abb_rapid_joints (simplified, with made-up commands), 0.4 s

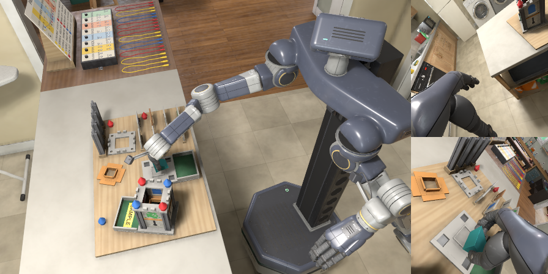R joints 5 78 -67 42 36 -114 112, 615 -177 114, -7 6 -100, 3 -100 -6, 40, tips 16 19 124, 24 74 125, 6 73 125, -10 43 56, -22 42 51. L joints -77 -66 147 121 90 -113 5, 275 411 279, 0 0 -100, -100 0 0, 96, tips 15 12 123, 21 -106 124, 4 -106 125, -13 -107 122, -28 -104 102. Torso joints 545. Base. Camera 712 653 1219, -22 -60 -77, -92 38 -3
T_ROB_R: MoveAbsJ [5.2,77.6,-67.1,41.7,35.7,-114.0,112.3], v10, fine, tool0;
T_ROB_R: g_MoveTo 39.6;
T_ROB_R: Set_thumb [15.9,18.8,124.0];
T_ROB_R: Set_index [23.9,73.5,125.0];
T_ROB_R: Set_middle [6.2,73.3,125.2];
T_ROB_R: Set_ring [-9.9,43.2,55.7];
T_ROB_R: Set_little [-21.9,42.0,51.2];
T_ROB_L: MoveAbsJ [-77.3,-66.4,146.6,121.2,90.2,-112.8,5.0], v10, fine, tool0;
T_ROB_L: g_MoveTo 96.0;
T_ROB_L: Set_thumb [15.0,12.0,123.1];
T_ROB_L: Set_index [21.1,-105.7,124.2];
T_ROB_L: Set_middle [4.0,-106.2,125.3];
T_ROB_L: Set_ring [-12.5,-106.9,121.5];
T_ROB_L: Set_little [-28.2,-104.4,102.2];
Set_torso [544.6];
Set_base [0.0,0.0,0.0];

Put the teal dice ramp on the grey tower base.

T_ROB_R: MoveAbsJ [2.2,77.4,-65.0,29.2,35.2,-110.7,116.4], v150, fine, tool0;
T_ROB_R: g_MoveTo 25.2;
T_ROB_R: Set_thumb [17.1,29.9,122.0];
T_ROB_R: Set_index [23.1,68.2,124.2];
T_ROB_R: Set_middle [6.0,68.2,123.7];
T_ROB_R: Set_ring [-10.0,43.5,55.5];
T_ROB_R: Set_little [-21.2,41.2,50.8];
T_ROB_L: MoveAbsJ [-77.2,-66.4,146.7,121.2,90.2,-112.8,5.0], v10, fine, tool0;
Set_base [-0.1,0.0,0.0];
